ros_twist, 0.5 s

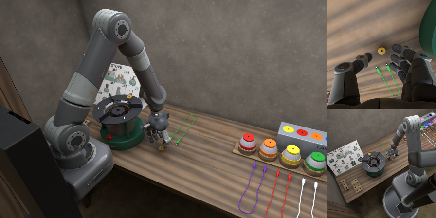R 480 -54 872, 0 0 -100, 34 94 0, 51, tips 0 -38 176, 30 36 178, 0 36 178, -30 37 178. Base. Camera -260 -678 1764, 64 50 -58, 57 -82 -8

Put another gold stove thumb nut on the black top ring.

twist: {linear: {x: 0.000, y: -0.002, z: -0.032}, angular: {x: 0.00, y: 0.01, z: 0.04}}
gripper: {position: 0.052}
thumb: {thumb_x: 0.000, thumb_y: 0.000, thumb_z: 0.000}
index: {index_x: 0.000, index_y: 0.000, index_z: 0.000}
middle: {middle_x: 0.000, middle_y: 0.000, middle_z: 0.000}
ring: {ring_x: 0.000, ring_y: 0.000, ring_z: 0.000}
cmd_vel: {linear: {x: 0.000, y: 0.000}, angular: {z: 0.000}}
